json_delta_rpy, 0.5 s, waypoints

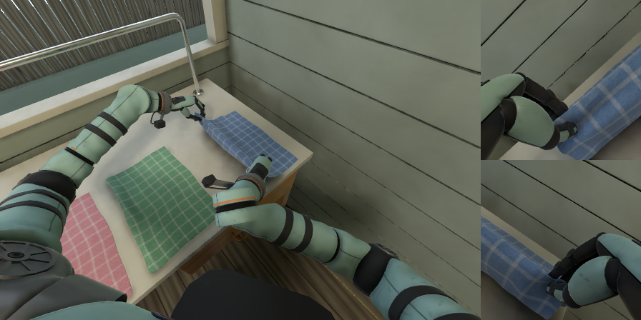R 431 87 918, 46 16 -87, 84 -41 36, 0, tips 13 36 103, 18 48 105, 4 49 105. L 586 325 919, 24 -29 -93, -76 53 -37, 0, tips 14 -34 103, 18 -47 105, 4 -46 105. Base. Head 17 46. Camera 135 26 1360, 57 20 -80, 29 -96 -4

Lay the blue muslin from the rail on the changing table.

{"right": {"position": {"x": -33.7, "y": 22.1, "z": -31.9}, "rotation": {"roll": 1.1, "pitch": 2.6, "yaw": 0.0}, "grip": 0.01, "thumb": {"thumb_x": 1.6, "thumb_y": 11.8, "thumb_z": -5.1}, "index": {"index_x": -0.7, "index_y": -10.1, "index_z": -4.0}, "middle": {"middle_x": 0.2, "middle_y": -3.4, "middle_z": -1.2}}, "left": {"position": {"x": -33.4, "y": 22.1, "z": -32.8}, "rotation": {"roll": 1.7, "pitch": 2.2, "yaw": 0.1}, "thumb": {"thumb_x": 0.6, "thumb_y": -11.2, "thumb_z": -4.2}, "index": {"index_x": -0.5, "index_y": 8.5, "index_z": -3.3}, "middle": {"middle_x": 0.4, "middle_y": 4.0, "middle_z": -1.9}}, "base": {"forward": -0.1, "left": 0.1, "turn_left": 0.0}}
